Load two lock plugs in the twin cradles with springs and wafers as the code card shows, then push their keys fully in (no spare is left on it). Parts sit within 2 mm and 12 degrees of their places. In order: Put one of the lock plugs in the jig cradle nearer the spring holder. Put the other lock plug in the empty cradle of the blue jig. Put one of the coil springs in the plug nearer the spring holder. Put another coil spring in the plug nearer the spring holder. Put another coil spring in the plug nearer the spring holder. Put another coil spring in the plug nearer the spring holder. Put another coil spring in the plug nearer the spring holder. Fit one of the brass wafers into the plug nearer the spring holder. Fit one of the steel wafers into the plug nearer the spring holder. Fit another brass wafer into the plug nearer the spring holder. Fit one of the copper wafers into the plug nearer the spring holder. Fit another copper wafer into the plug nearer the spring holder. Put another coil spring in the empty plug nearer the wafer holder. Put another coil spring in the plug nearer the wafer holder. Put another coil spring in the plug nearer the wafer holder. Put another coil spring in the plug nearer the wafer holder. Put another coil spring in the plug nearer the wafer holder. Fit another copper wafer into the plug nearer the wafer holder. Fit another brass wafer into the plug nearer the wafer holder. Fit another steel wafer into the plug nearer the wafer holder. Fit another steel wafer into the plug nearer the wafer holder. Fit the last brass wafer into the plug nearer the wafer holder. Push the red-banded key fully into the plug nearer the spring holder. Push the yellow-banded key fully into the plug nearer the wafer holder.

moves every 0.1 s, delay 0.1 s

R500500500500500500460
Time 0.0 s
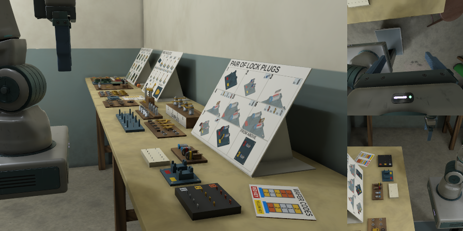C513 R452515410500600499528499404110e384439464

R501501502500500500460
R504504506500500500460
R508508512500500500460
R513512518500500500460
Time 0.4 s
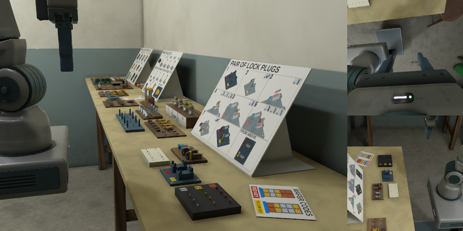C513 R453516412500600499528499404053e384439464

R518517525500500500481
R522521532
R525525537
R527526539
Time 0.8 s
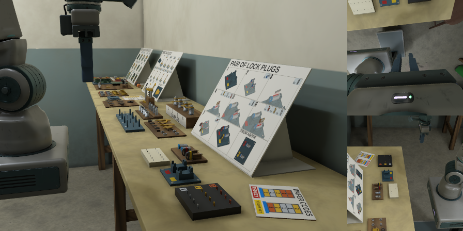C513 R460524422500600499528499404019e387438464

R528527540
R529527540
R528527540
R528527540
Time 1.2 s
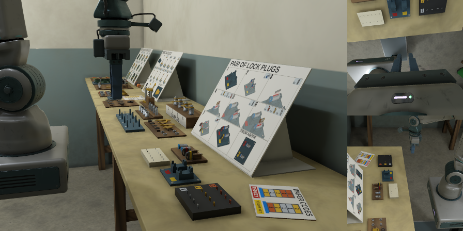C513 R472535438500600499528499404019e396437465

R528527541501500500500
R529527541
R529527540
R528527540
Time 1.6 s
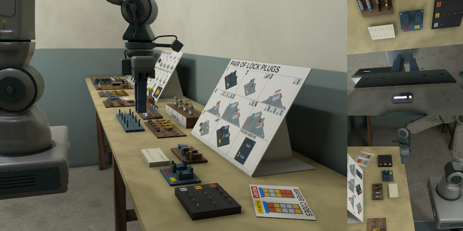C513 R484546455499600499528500404019e410437468

R528526540
R529526540
R529527540
R529527540
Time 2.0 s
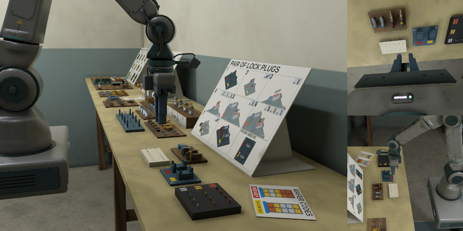C513 R495557471500600500528500404019e426440474

R528526540
R527525538
R524523533
R520521527
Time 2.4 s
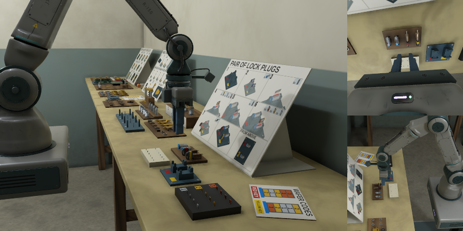C513 R506567487500600500528500404019e442447482

R513517518
R506514509
R502508502
R500504500
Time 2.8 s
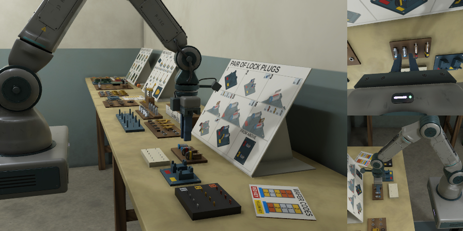C513 R511574494500600500528500404019e450452487

hold
hold
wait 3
R500503500
R501508500
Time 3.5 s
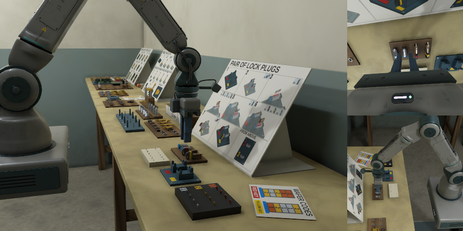C513 R511575493500600500528500404019e450452487

R501514501
R502516501
R501513501
R501508500
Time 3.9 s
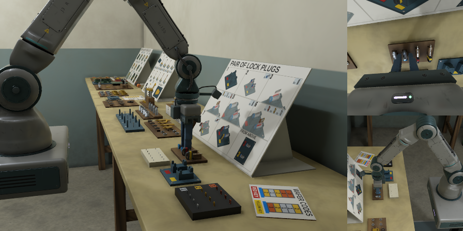C513 R511581494500600500528500404019e454455488

R500504500
hold
hold
hold
R500500500500500500481
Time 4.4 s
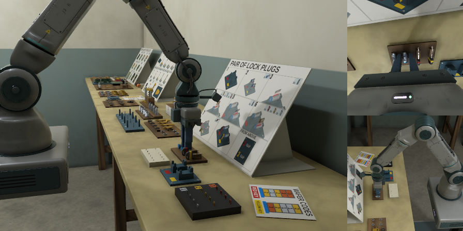C513 R511582494500600500528500404019e455455488

hold
hold
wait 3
R500495500
R500490500
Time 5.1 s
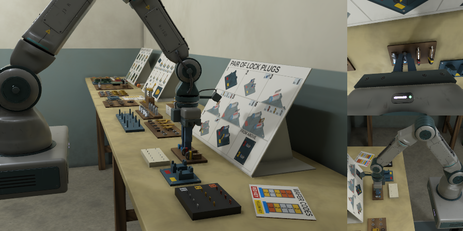C513 R511582494500600500528500404011e455455488

R500481498
R499475494501500500500
R497477479
R494486463
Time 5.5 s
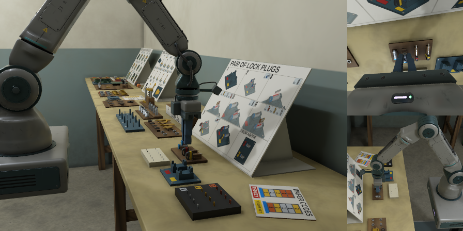C513 R511575493500600500528500404011e451452486

R493494451
R492498447501500501500
R492500447
R492501450
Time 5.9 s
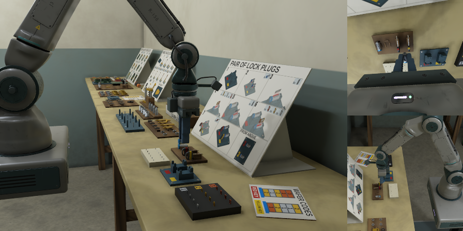C513 R509571476500600501529501404011e448449478

R494503459
R495505468500500500500
R497509482
R499509493
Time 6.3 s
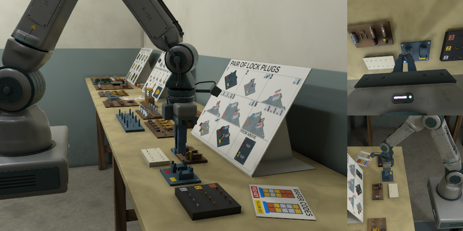C513 R506572458499600502528502404011e448449470

R500507500500500500500
hold
hold
hold
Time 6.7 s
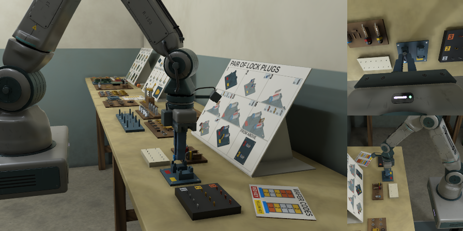C513 R506575456499600502528503404011e450450469

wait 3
R499502500
R499503500
R499504500
R500504500
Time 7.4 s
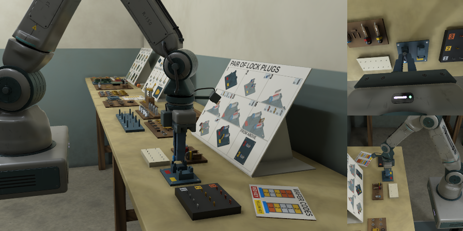C513 R505576457499600502528503404011e450450469

R501504500
R502502500
R502502500
R501502500
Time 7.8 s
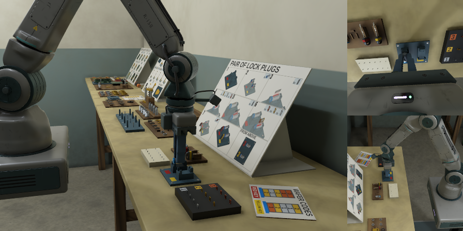C513 R505577457499600502528503404011e451451469

R501503500
hold
R500502500
R499501500
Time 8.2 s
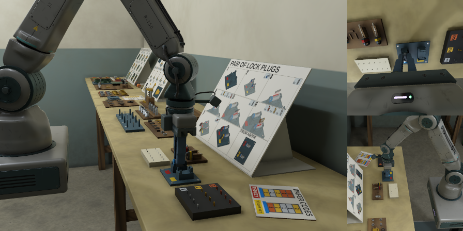C513 R505578457499600502528503404011e452451469

hold
hold
hold
R500500500500500500510
R500500500500500500508
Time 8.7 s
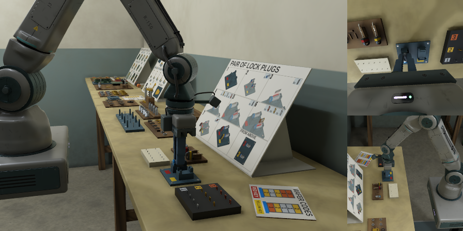C513 R505578457499600502528503404011e452451469

hold
hold
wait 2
R500495500
R500489501
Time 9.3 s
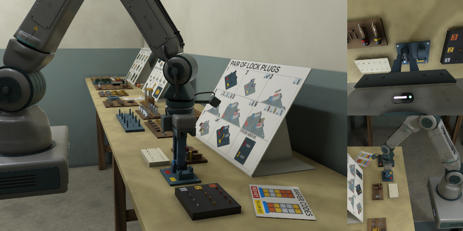C513 R505578457499600502528503404019e451451469

R500484509
R502482519
R503488535499500500500
R504494548
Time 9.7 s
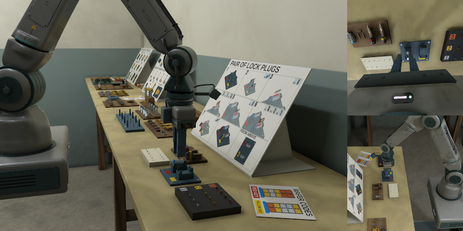C513 R506572462500600502528502404019e447448472

R504500557499499500500
R505500559
R504500558e501504528
R504501554
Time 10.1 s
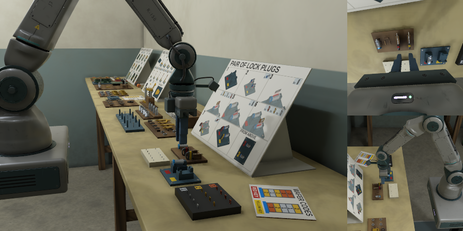C513 R507571481500600501529501404019e447449480

R503507544
R503512531500500500500
R502514516
R501513506
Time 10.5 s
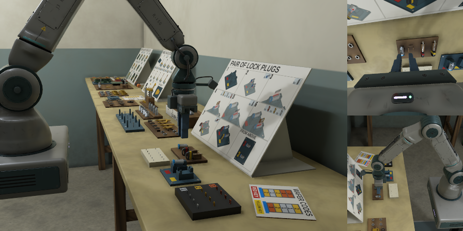C513 R509574499500600501529501404019e449452489

R500508501
R500503500499499500500
hold
hold
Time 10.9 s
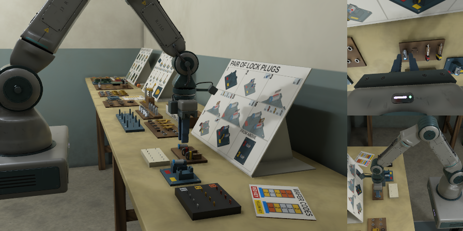C513 R509577501500600500530500404019e451453491

hold
R500502499
R500505500
R499509500
R499510500
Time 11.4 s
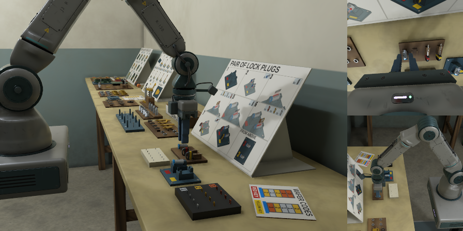C513 R509579501500600500530500405019e452454491

R499509500
R500506500
hold
hold
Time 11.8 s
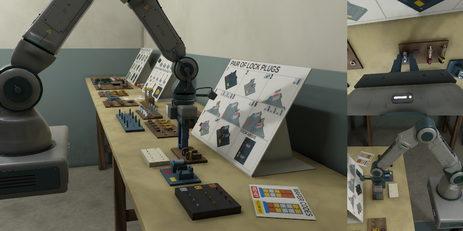C513 R509582501500600500530500405019e453455492

hold
R500500500500500500481
hold
hold
hold
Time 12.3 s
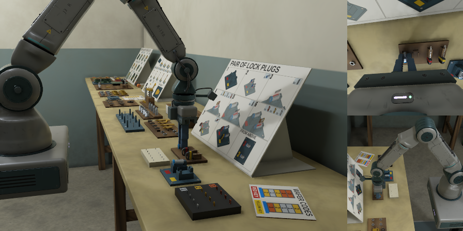C513 R509582501500600500530500405011e454455492

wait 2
R500496500
R500490500
R500482499
R500477495
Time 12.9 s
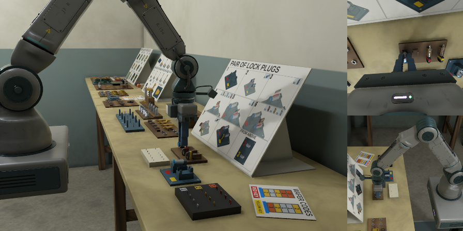C513 R509579501500600500530500405011e452455492

R500478482
R500484466
R500492454
R500498448
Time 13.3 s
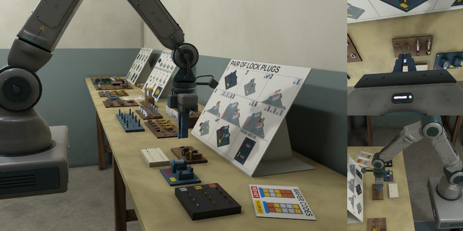C513 R509572492500600500530500405011e448450487

R500500447
R500500446
R500500446500501499500
R500500447
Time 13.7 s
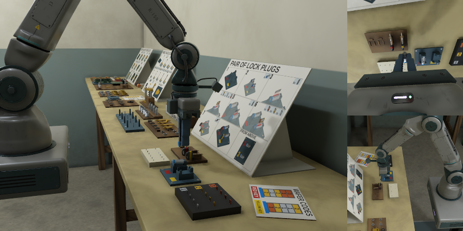C513 R509571470500600500530500405011e448449478

R500500449500500500500
R500501453
R500504462
R500507472
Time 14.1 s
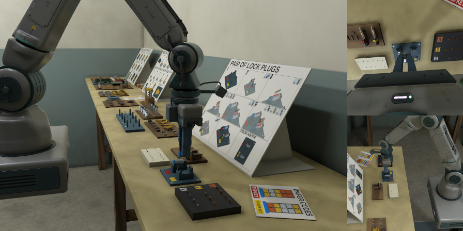C513 R509572450500600500530500405011e450450469

R500509484
R500509494
R500506500
hold
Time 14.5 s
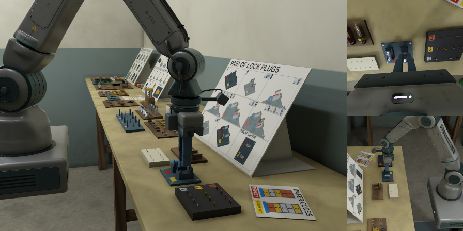C513 R509575445500600500530500404011e453452465

R500500500
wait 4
R500502500
R500503500
R500504500
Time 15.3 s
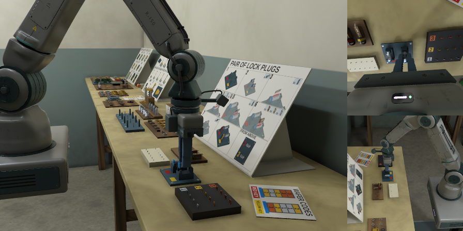C513 R509576445500600500530500404011e453452465

R500504500
R500504500
R501503500
R501502500
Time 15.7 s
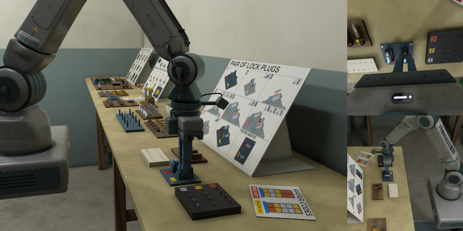C513 R509577445500600500530500405011e454453465

R501502500
R501502500
R501502500
R500502500
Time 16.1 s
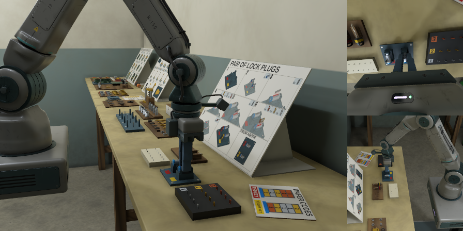C513 R509578445499600500530500404011e455453465

hold
R499501500
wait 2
R500501500500500500510
R500501500500500500508
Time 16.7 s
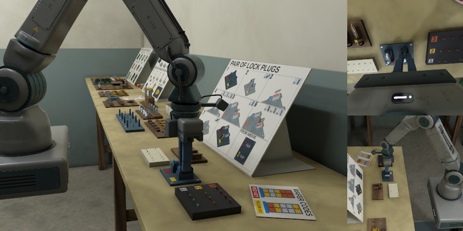C513 R509578445500600500530500404019e455453465

hold
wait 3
R500495500
R499490501
R497484507
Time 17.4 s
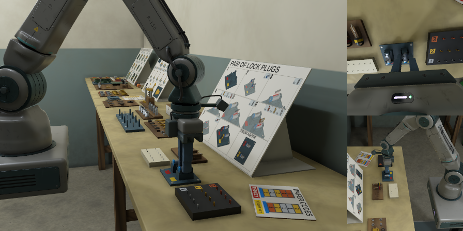C513 R509578445500600500530500404019e454453465

R492482516500500500493
R487486531
R481494543
R479500550
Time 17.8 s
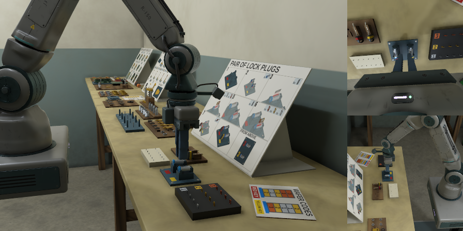C513 R506572451500600500530500404012e448449468

R479503548
R484511536500501500500
R490519522
R496520510
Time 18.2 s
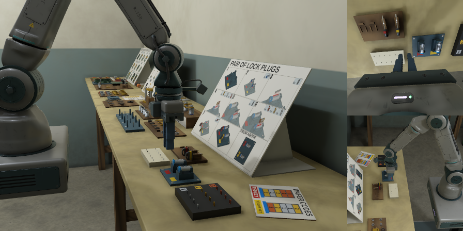C513 R498573470501600500529499404012e442446475

R498515503
R500507500
R500503500
hold
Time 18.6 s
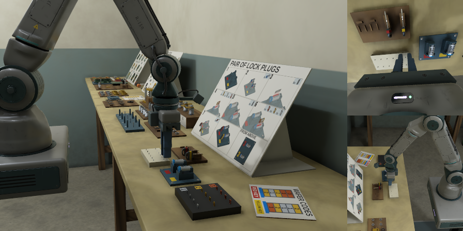C513 R497580472500600500529500404012e447448477

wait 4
R500502499
R500504499
R500505499
R500504499
